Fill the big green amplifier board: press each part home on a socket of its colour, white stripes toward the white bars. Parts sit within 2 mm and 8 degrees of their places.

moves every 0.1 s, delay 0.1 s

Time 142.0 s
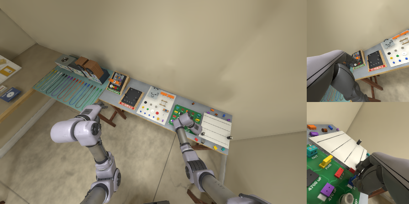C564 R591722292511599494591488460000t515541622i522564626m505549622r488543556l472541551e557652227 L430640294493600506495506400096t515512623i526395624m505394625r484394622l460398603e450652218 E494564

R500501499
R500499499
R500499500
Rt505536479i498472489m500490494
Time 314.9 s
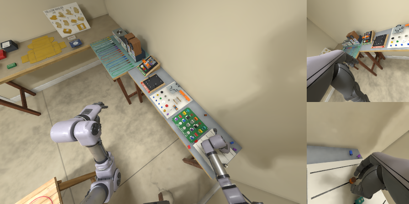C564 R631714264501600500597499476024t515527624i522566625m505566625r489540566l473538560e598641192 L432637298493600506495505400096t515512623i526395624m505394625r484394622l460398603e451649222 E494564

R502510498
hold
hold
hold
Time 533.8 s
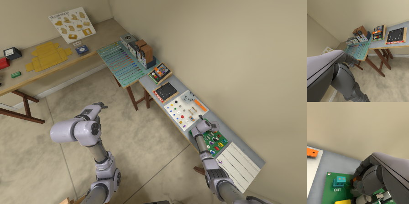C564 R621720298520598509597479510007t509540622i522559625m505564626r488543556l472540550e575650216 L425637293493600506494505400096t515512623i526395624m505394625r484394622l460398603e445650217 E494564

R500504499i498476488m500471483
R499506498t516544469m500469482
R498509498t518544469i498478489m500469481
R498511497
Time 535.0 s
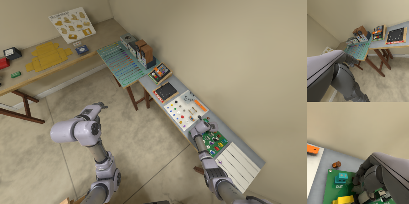C564 R620723301521597508597478510000t511561612i520539616m505561625r488543556l472540550e573650220 L425638296493600506494505400096t515512623i526395624m505394625r484394622l460398603e444650220 E494564

R501497501m500472484
R501495502t504479512i501516508m500496499r501497510l501497509
R501492503t504481512i501513509m500493499
R500494502i501510507m500491498
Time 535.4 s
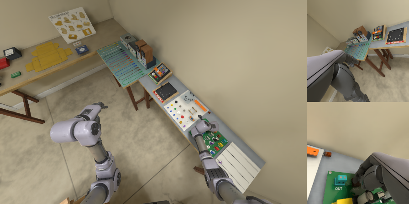C564 R620721302520598509597479510000t511555619i520546622m505561627r489540564l473537557e574650220 L425638296493600506494505400096t515512623i526395624m505394625r484394622l460398603e444650220 E494564

Ri500505504m500491498
Rt503493503i500504502m500493497r500500499l500501499
Rt503494502r500500497l500501498 L500500500
Rm500493496l500500498
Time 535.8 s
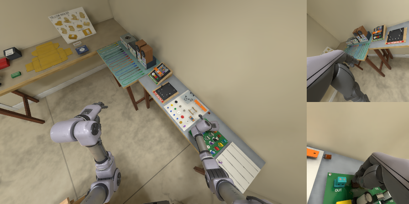C564 R620720302520598509597479510000t511553620i520546624m505559628r489540564l473538558e574650220 L425638296493600506494505400096t515512623i526395624m505394625r484394622l460398603e444650220 E494564

Rt502494502r500500497l500500498
Rt502494502m500493497r500501498l500500498
Rt502494501m500494497l500501498
R500498500t501494501
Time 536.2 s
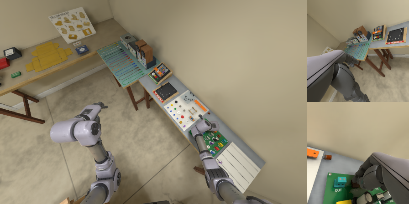C564 R620720302520598509597479510000t511553620i520545624m505558628r489541561l473538556e574650220 L425638296493600506494505400096t515512623i526395624m505394625r484394622l460398603e444650220 E494564

R500493500
R500488500
R500485500t501495502i501506503
R500483500t500495502r500500499
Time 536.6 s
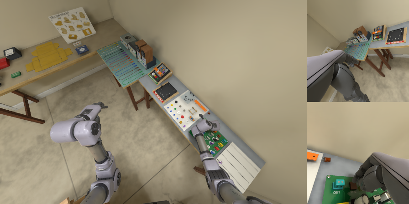C564 R620717302520598509597479510000t511552619i520544623m505558627r488541561l473539555e575650218 L425638296493600506494505400096t515512623i526395624m505394625r484394622l460398603e444650220 E494564

R501484500
R501490500t500495501
R500495499i500506502m500495498
Rt500495501
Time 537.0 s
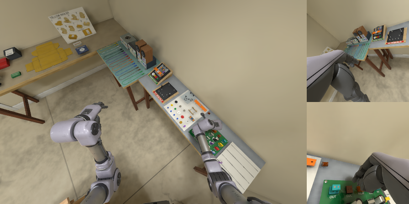C564 R620711302520598509597479510000t510551618i520545624m505557627r488541560l473539555e576650216 L425638296493600506494505400096t515512623i526395624m505394625r484394622l460398603e444650220 E494564

hold
Rt499495501
R500499501
R500495501i501507502
R500491500
R500488499t499491503i501507503m500498500r500499503l500499502
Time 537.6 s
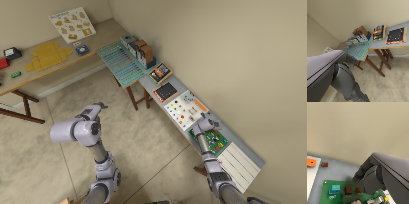C564 R620710302520598509597479510000t509549618i520547624m505556627r488541560l473539555e576650216 L425638296493600506494505400096t515512623i526395624m505394625r484394622l460398603e444650220 E494564

R500487500t499487503i500504502m500496500r500499506l500499505
R500488501t499490502i500501501l500499504
R500491500t501494501i500498499
Rt502497501m500499499
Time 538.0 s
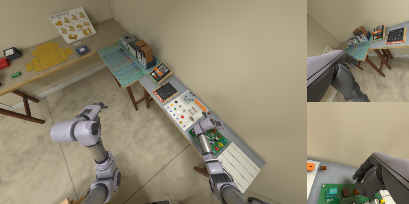C564 R620704302520598509597479510001t509537621i521554627m505552627r489540566l473537559e578650215 L425638296493600506494505400096t515512623i526395624m505394625r484394622l460398603e444650220 E494564

Rt503497502i500499500
hold
Rt503509497i499491497m500493496r500500499l500500499
Rt503516494i499489496m500490495
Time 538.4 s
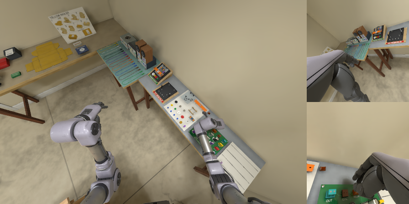C564 R620703302520598509597479510003t511534622i521553626m505551626r489540566l473537559e578650214 L425638296493600506494505400096t515512623i526395624m505394625r484394622l460398603e444650220 E494564

Rt502505499i500503501m500490492r500500499
Rt499486505i502524505m500488479
Rt500466505i505547503m500491462
Rt497455500i505547498m500498461r500500501l500500501
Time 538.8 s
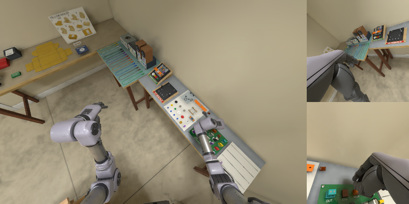C564 R620703302520598509597479510006t513530624i522563629m505539610r489540565l473537559e578650214 L425638296493600506494505400096t515512623i526395624m505394625r484394622l460398603e444650220 E494564

Rt501465497m500507475
Rt502481497i501515496m500506489
Rt503492498
Rm500501498
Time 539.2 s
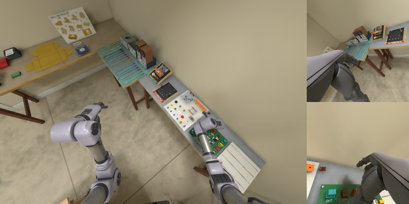C564 R620703302520598509597479510069t514489623i526604625m505543575r489540566l473537559e578650214 L425638296493600506494505400096t515512623i526395624m505394625r484394622l460398603e444650220 E494564

Rt501499500
hold
hold
hold
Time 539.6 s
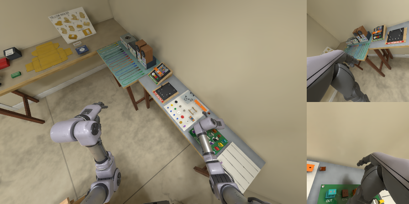C564 R620703302520598509597479510072t515488623i526605624m505543574r489540566l473537559e578650214 L425638296493600506494505400096t515512623i526395624m505394625r484394622l460398603e444650220 E494564

B503502496
B510506487
B520511475
B528515465
B536518455
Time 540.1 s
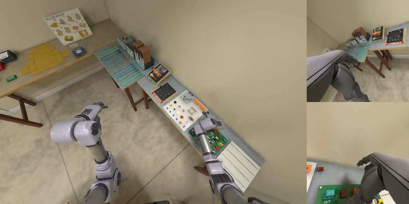C564 R626705302520598508597479507072t515488623i526605624m505543574r489540566l473537559e581651216 L431639301493600506492505400096t515512623i526395624m505394625r484394622l460398603e448652227 E494564

B543522447
B548525440
B553527433
B557528428
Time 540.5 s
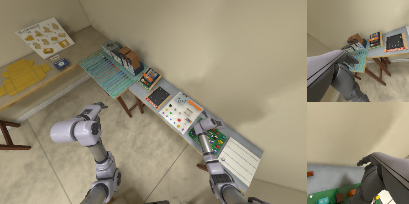C564 R623702303520598508597479508072t515488623i526605624m505543574r489540566l473537559e579649216 L428637301493600506492505400096t515512623i526395624m505394625r484394622l460398603e446649225 E494564

B560529426
B561529425
B561529425
B558528427
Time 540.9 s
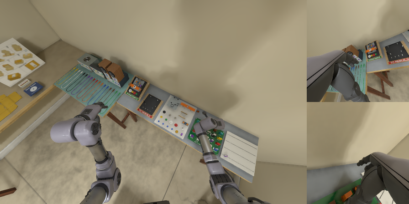C564 R626701300520598508598479504072t515488623i526605624m505543574r489540566l473537559e578647216 L431635306493600506488505401096t515512623i526395624m505394625r484394622l460398603e445648235 E494564

B553526433
R501500499 B548524439
B543522445
B536519454
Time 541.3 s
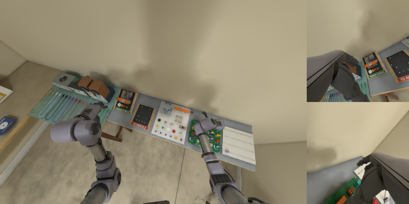C564 R620701301520598508598479507072t515488623i526605624m505543574r489540566l473537559e576648214 L425636300493600506492505400096t515512623i526395624m505394625r484394622l460398603e443648224 E494564

B530516462
B522512472
B513507484
hold
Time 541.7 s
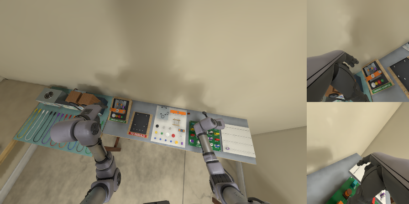C564 R623705299520598509597479509072t515488623i526605624m505543574r489540566l473537559e580652212 L428640296493600506493505400096t515512623i526395624m505394625r484394622l460398603e447652219 E494564

hold
hold
hold
hold
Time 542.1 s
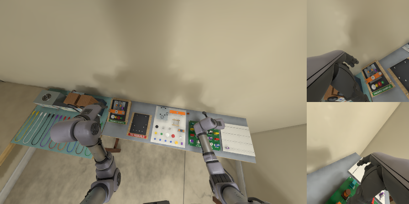C564 R625701301520598509597479510072t515488623i526605624m505543574r489540566l473537559e583647214 L430636294493600506495505400096t515512623i526395624m505394625r484394622l460398603e449648219 E494564

hold
hold
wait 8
R499496501500497502500t500507501i499494501
R498493502501493504500t500511501i499490501
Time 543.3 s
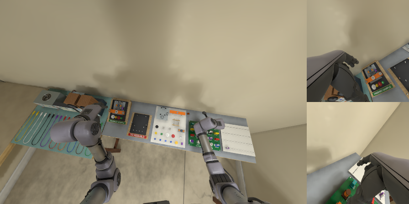C564 R624700302519598509597480512069t515490623i526603625m505543574r489540566l473537559e584647213 L430636295493600506495505400096t515512623i526395624m505394625r484394622l460398603e449648219 E494564

R495494504502489505500t500512501i499489501
R491496506502486506500t500511500i499490500
R487496508502484508500t500511500i499490500
R486497510503484508500t500511500i499490500
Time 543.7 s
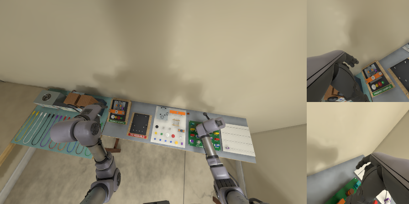C564 R617701305507599515594489531046t515505624i524588626m505543574r489540566l473537559e585649209 L426639295493600506495505400096t515512623i526395624m505394625r484394622l460398603e446651219 E494564

R485499511503485508500t500511500i499490500
R484499513503484508500t500511500i499489500
R483499513502484508500t500510500i499489500
R482500513502485508500t500508500i499489500
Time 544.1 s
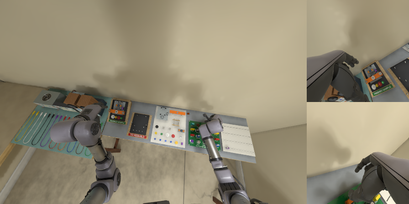C564 R609701311491598518585498553026t515518624i523575626m505543574r489540566l473537559e588648207 L427639295493600506495505400096t515512623i526395624m505394625r484394622l460398603e446651219 E494564

R482501514503484508500t500507500i500495500
R482501514503484508500t500501500i500496500
R482502514502484508500t500502500
R482503514502484508500t500504499i499493498
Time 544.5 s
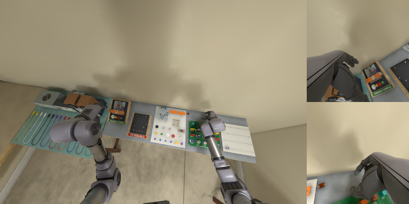C564 R604698316476595517570505572018t515523624i522568626m505543574r489540566l473537559e593644208 L430636295493600506495505400096t515512623i526395624m505394625r484394622l460398603e449648219 E494564

R482503514503484508500t501517496i498482494m500500497r500500498l500501498
R483504513502485508500t500501500i500502500m500500501r500500501l500501500
R483505513502484508500m500500501r500500501l500500501
R484506514503484508500r500500501
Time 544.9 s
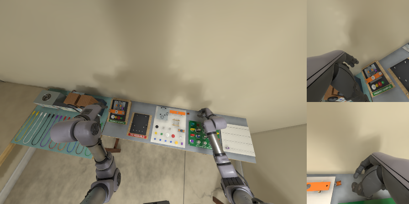C564 R596700321462592513552509585007t515531623i522561624m505543574r489540566l473538559e594644211 L430636295493600506495505400096t515512623i526395624m505394625r484394622l460398603e449648219 E494564

R485510513502484508500
R486513511502485508500
R488518510502485508500
R491523508502486507500
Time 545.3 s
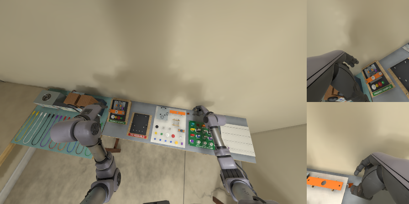C564 R588706327448585505526511596015t515526624i522568625m505543574r489540566l473538560e595642222 L430636295493600506495505400096t515512623i526395624m505394625r484394622l460398603e449648219 E494564

R494526506502489505500
R497527503502493503500
R499524500
R500516500500499500500
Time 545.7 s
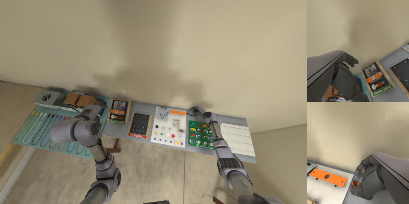C564 R587716328443582501514509598015t515526624i522568625m505543574r489540566l473538560e594641231 L430636295493600506495505400096t515512623i526395624m505394625r484394622l460398603e450648219 E494564

R500510499
hold
hold
hold
R500501505500499500500
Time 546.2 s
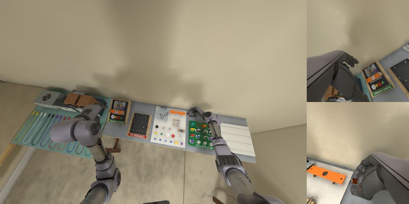C564 R587719328443582500514510599015t515526624i522568625m505543574r489540566l473538560e592641234 L430636295493600506495505400096t515512623i526395624m505394625r484394622l460398603e449648219 E494564

R501502508500498500500
R501507508500498500500
R500513503
R500514501
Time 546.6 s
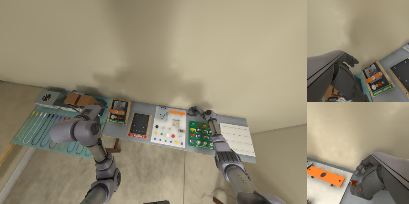C564 R584724331443582499512510599015t515526624i522568625m505543574r489540566l473538560e588642241 L427639295493600506495505400096t515512623i526395624m505394625r484394622l460398603e446651219 E494564

R500511500
R501506500
hold
hold
